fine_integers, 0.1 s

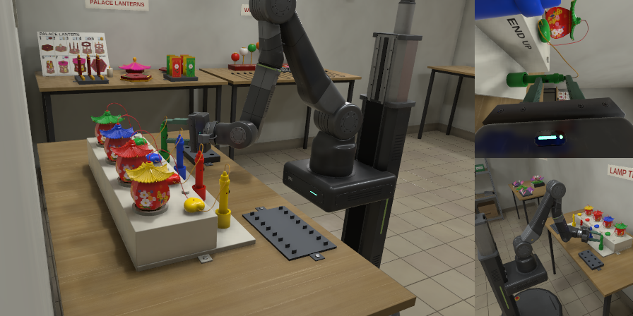R 584 -137 112, 69 -72 -9, 6 -6 100, 48. Base. Camera 977 973 460, -46 -82 -34, -88 48 5
58399,-13749,11202,15706,6351,5771,4771,0,0,0

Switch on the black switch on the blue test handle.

58361,-13686,11189,15780,6366,5772,4771,1,-3,0
